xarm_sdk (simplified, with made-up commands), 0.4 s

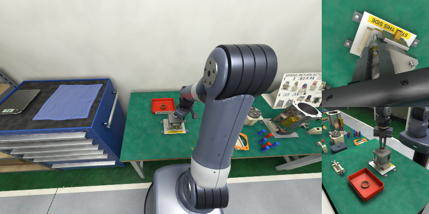R 423 -4 140, 0 0 -100, -65 76 0, 13. Base. Head -3 50. Camera 18 149 753, 64 -3 -77, -5 -100 0
arm.set_servo_cartesian([423.4, -4.0, 140.1, -179.9, 0.0, -139.3])
arm.set_gripper_position(97)
base.move(0.0, 0.0, 0.0)
head.move(-3.0, 50.0)

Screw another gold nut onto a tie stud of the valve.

arm.set_servo_cartesian([423.8, -3.7, 139.8, -180.2, 0.3, -166.8])
arm.set_gripper_position(213)
base.move(-0.2, 0.2, 0.0)
head.move(-2.9, 49.9)
